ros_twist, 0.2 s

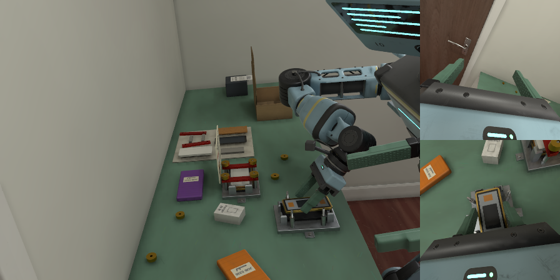R 426 -9 881, 65 3 -76, 6 -100 1, 57. L 430 491 1230, 98 -5 -18, 0 -96 27, 110. Base. Camera 571 881 1506, 8 -90 -43, -99 -4 -11

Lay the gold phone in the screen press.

right_twist: {linear: {x: 0.000, y: 0.000, z: -0.043}, angular: {x: 0.00, y: 0.00, z: 0.00}}
right_gripper: {position: 0.054}
left_twist: {linear: {x: 0.000, y: 0.000, z: 0.000}, angular: {x: 0.00, y: 0.00, z: 0.00}}
left_gripper: {position: 0.110}
cmd_vel: {linear: {x: 0.000, y: 0.000}, angular: {z: 0.00}}
